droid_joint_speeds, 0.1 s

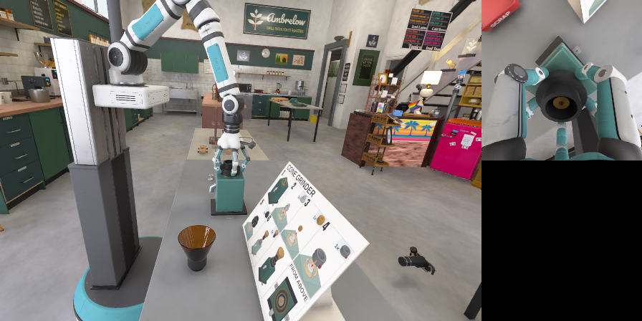R joints 21 45 113 0 22 161, 497 -164 186, 0 0 -100, -100 4 0, 80, tips 0 -48 147, 46 -15 147, 28 39 147, -28 39 147, -46 -15 147. Torso joints 871. Base. Camera 497 -1013 521, 5 94 -33, 100 -3 6

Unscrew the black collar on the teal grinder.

[0.00, -0.01, 0.00, -0.02, 0.01, -1.69, 0.60, 0.000, 0.000, 0.000, -0.017, 0.006, -0.004, -0.012, -0.009, -0.005, 0.007, -0.015, -0.004, 0.016, 0.004, -0.004, 0.000, 0.000, 0.000, 0.00]
